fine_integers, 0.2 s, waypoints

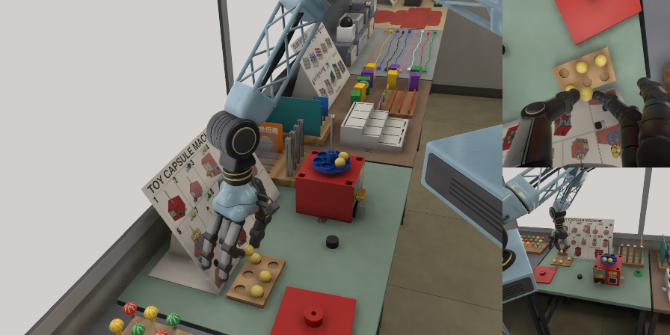R 423 471 100, -5 -1 -100, -43 90 1, 20, tips 0 -23 175, 30 97 175, 0 20 177, -30 95 176. Camera -343 672 785, 82 -24 -52, -32 -94 -7
42275,47100,9957,6791,-30158,60,1969,0,-2276,17492,3034,9713,17539,0,2023,17741,-3034,9490,17649

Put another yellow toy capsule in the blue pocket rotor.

45952,43401,11869,5764,-29815,273,491,0,238,16408,3034,9552,17585,0,-1603,15862,-3034,9448,17668
